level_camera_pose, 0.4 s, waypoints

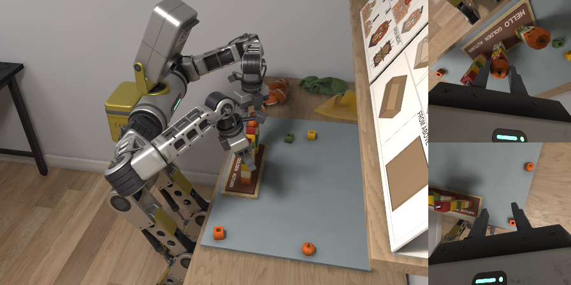R 69 753 940, 36 93 8, 21 1 -98, 47. L 95 796 1211, 0 100 0, 85 0 52, 37. Base. Camera 1027, -2 59 81, 100 4 0
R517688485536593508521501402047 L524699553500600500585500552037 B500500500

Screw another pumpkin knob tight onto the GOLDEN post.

L524699553501600500588499547048
